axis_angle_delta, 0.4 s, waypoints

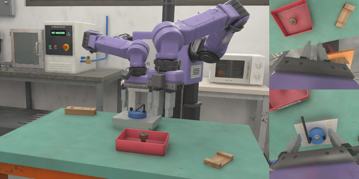R 424 113 99, -2 0 -100, 34 -94 0, 94. L 600 350 152, 0 0 -100, 0 100 0, 24. Base. Camera 1257 769 360, -77 -62 -18, -63 78 2

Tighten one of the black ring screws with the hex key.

right position: -3.3 1.1 0.0; rotation: -0.22 0.72 -0.66 1.5
left position: 0.0 0.0 0.0
base: 0.0 0.0 0.0
